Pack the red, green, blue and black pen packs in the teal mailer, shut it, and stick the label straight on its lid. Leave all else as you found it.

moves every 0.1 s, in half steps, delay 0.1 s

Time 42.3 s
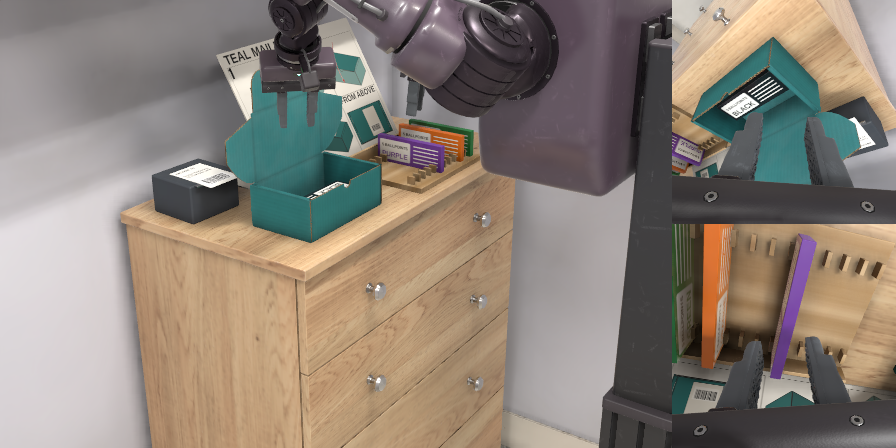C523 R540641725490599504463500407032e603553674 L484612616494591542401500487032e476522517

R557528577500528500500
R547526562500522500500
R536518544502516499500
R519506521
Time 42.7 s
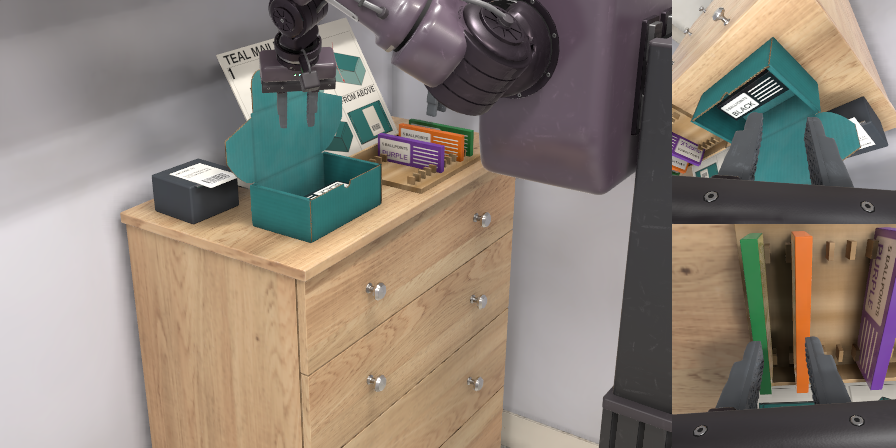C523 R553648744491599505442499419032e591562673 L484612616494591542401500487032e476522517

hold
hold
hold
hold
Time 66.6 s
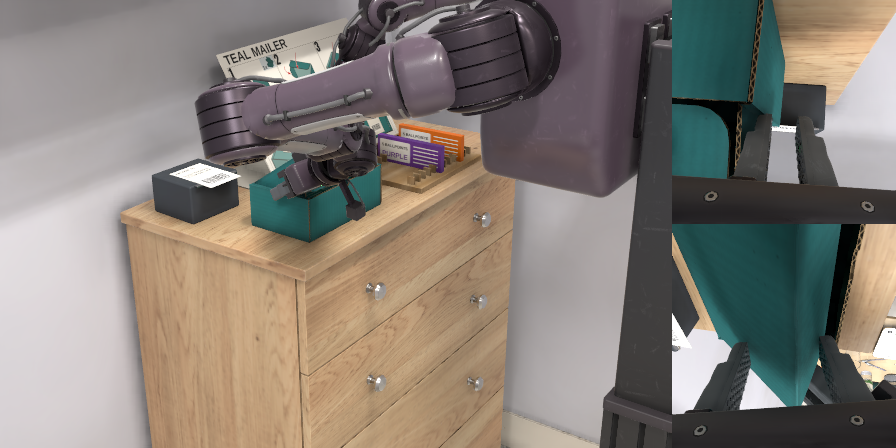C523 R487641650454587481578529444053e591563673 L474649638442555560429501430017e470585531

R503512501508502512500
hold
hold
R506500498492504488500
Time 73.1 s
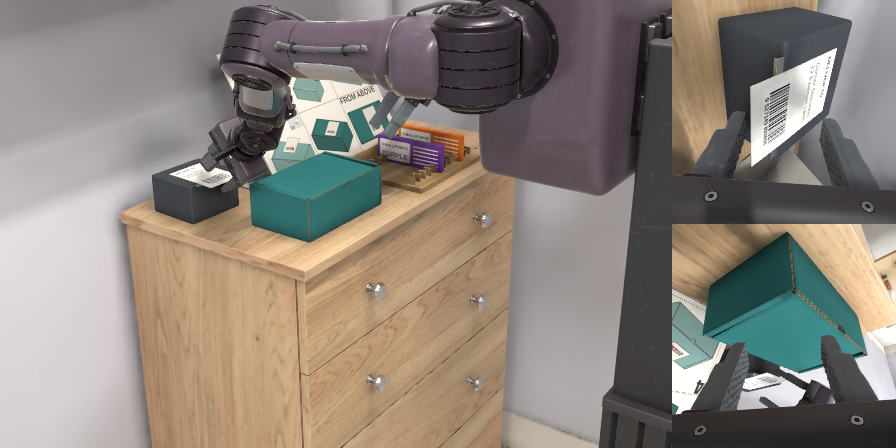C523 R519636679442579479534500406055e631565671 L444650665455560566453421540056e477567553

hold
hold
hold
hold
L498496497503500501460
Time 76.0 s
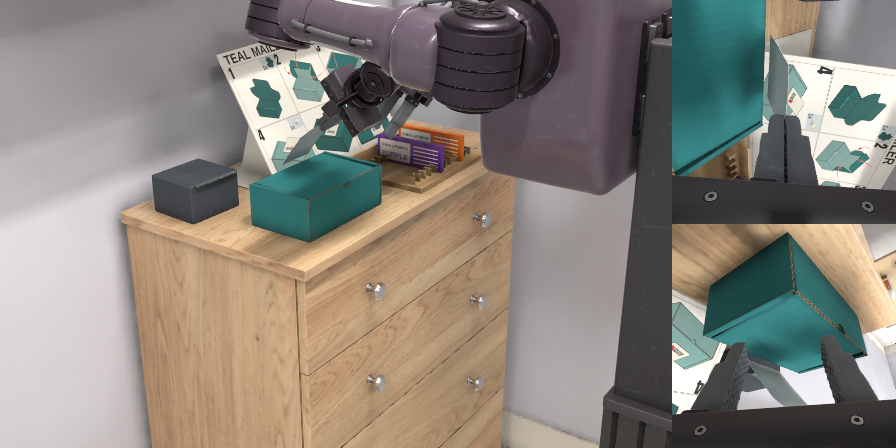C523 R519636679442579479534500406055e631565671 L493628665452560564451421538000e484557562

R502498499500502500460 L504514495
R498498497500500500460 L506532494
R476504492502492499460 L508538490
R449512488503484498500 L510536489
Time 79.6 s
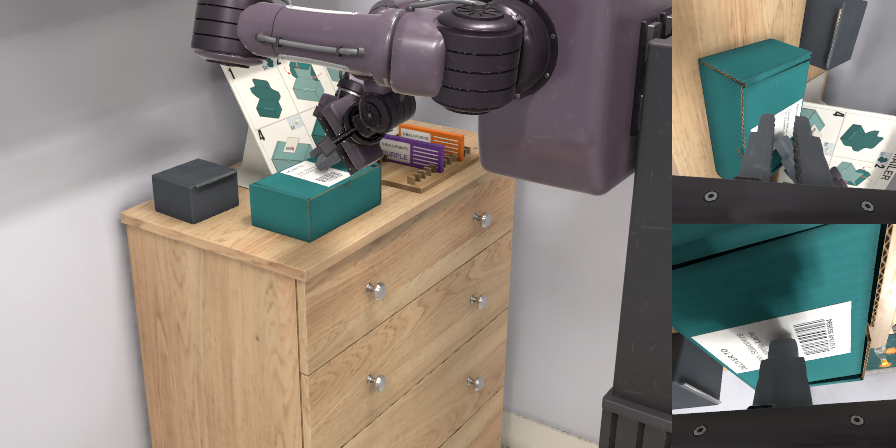C523 R492648667458582462567500426000e592568673 L491631628451560563451421537014e470557541

R546502465
R526518478
R506520491
R498514497
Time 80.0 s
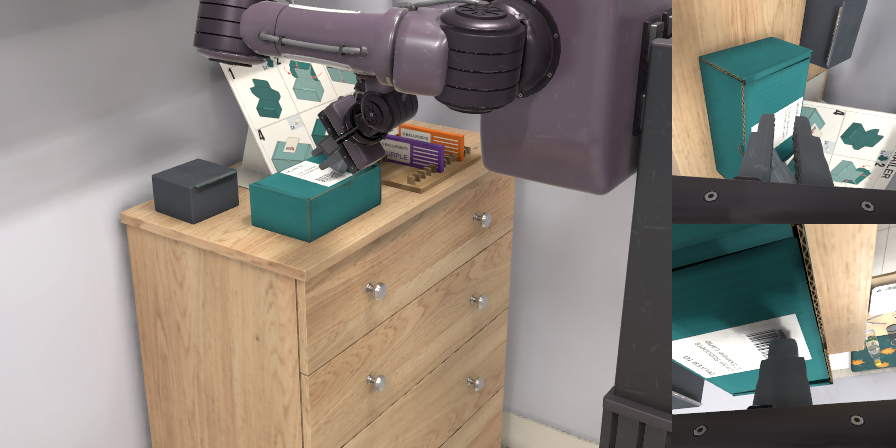C523 R499650662458582462567500426000e600569674 L492631628451560563451421537014e470557541

R496496498
R499480498
R501474497
R502484496
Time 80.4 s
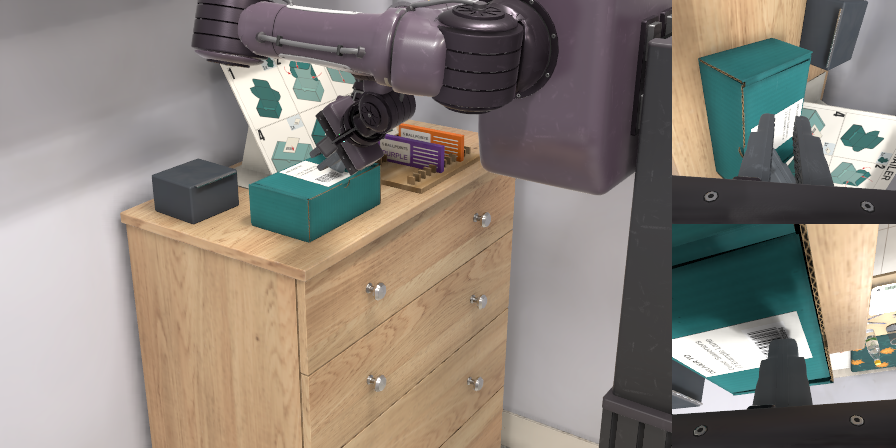C523 R498648662458582462567500426000e600569674 L491631628451560563451421537014e470557541

hold
hold
hold
R508474497500500500540e502486503 L500498496500500500540
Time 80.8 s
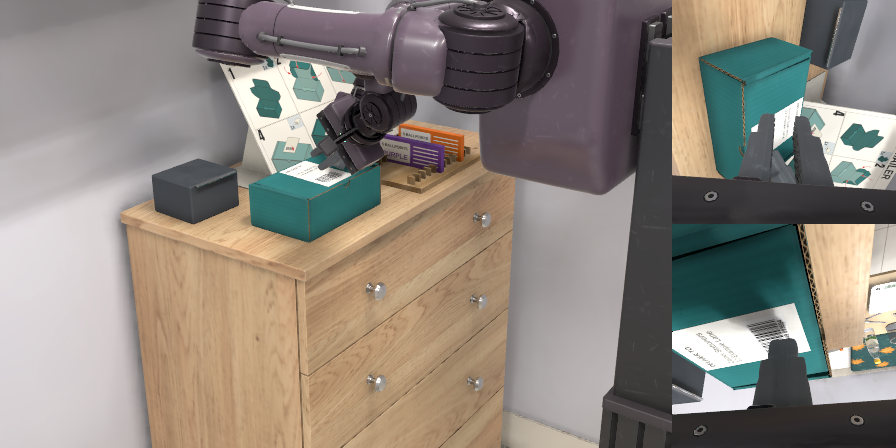C523 R499647662458582462567500426000e600568674 L492631628451560563451421537014e470557541

R522450498500500500540e521472503 L500498496500500500540
R554450498500500500540 L502496496500500500540
R583462499500500500540 L505498497500500500540
R594470501500500500540 L505500497500500500540
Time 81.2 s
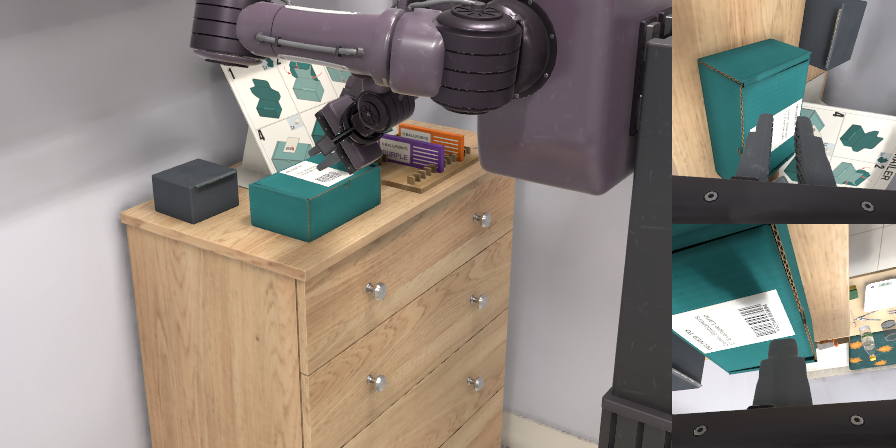C523 R507639662458582462567500426002e607564675 L491631628451560563451421538023e470557541

R587474501500500500540 L503498498500500500539
R568480499500500500540
R548486497499498498532
R527492497499498498500
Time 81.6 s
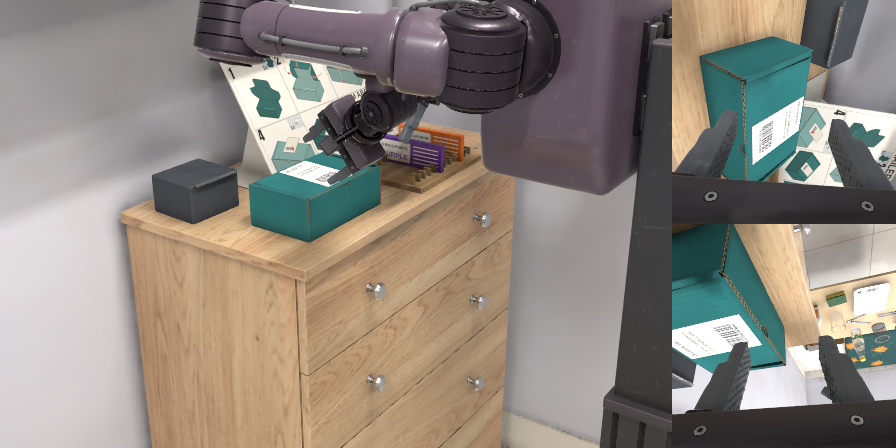C523 R526633663458582462567500426066e628562672 L492631628451560563451421538069e470557541

hold
hold
hold
hold
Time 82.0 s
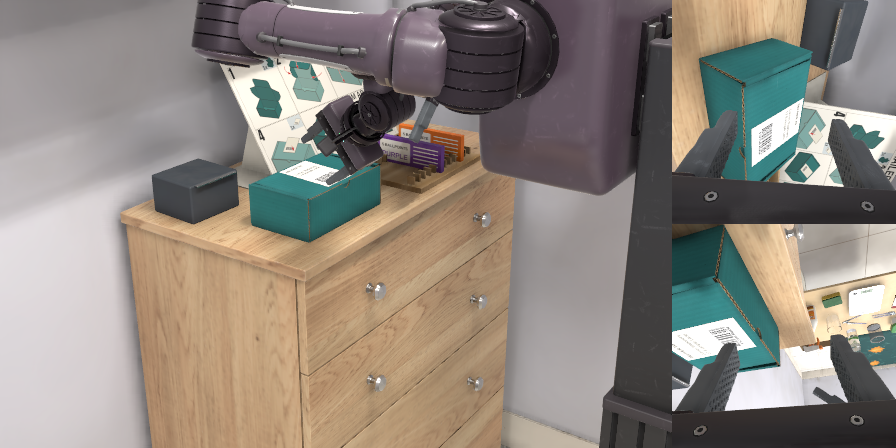C523 R526633663458582462567500426070e629562672 L492631628451560563451421538069e470557541

hold
L504498495
R502498496
hold
hold
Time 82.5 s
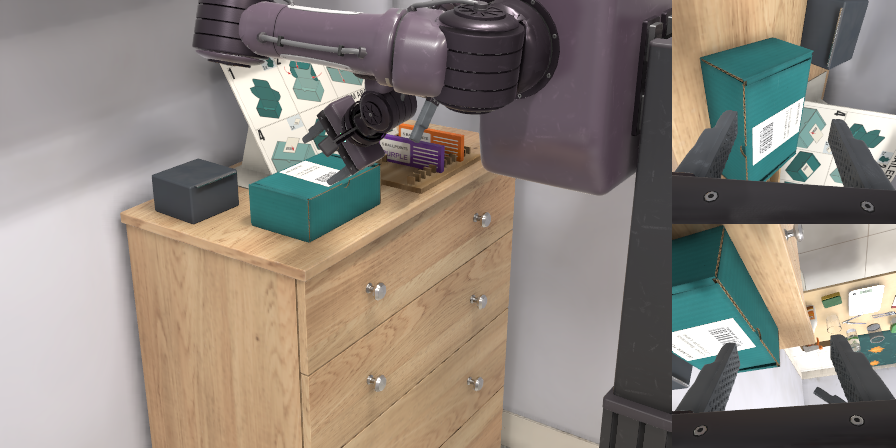C523 R527633663458582462567500426070e629562672 L492631628451560563451421538069e470557541

hold
hold
hold
hold
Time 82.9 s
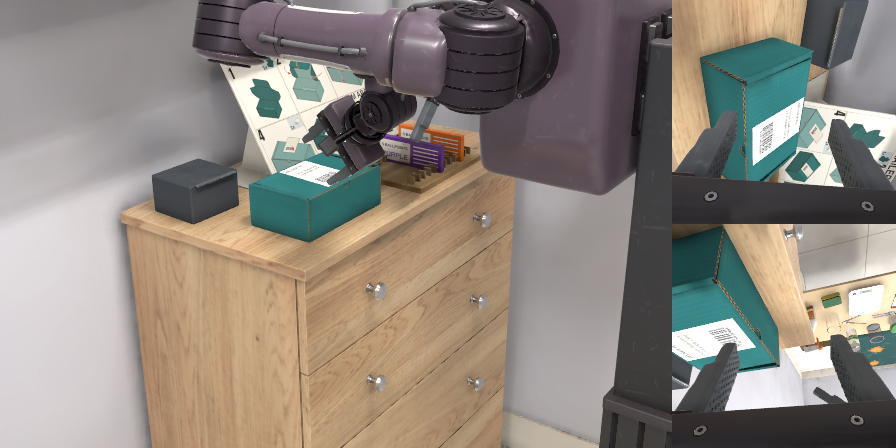C523 R527633663458582462567500426070e629562672 L492631628451560563451421538069e470557541

hold
hold
hold
hold
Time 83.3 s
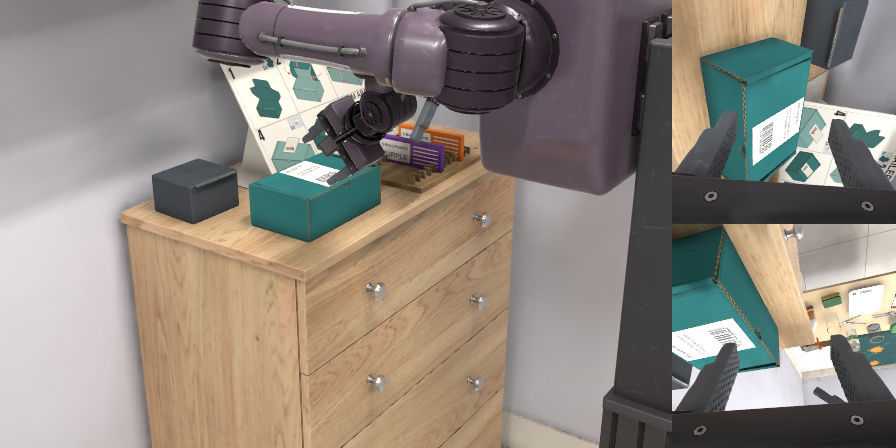C523 R527633663458582462567500426070e629562672 L492631628451560563451421538069e470557541

done
